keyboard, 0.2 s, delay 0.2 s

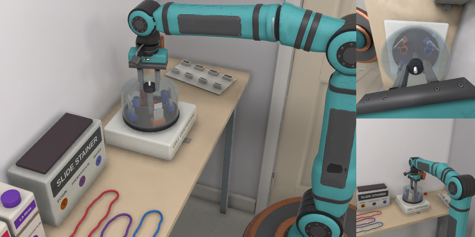R -92 759 1174, 0 100 0, -99 0 10, 37. Camera 943, 0 60 80, 100 0 0

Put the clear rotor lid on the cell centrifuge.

> a1 f1 q1 z15
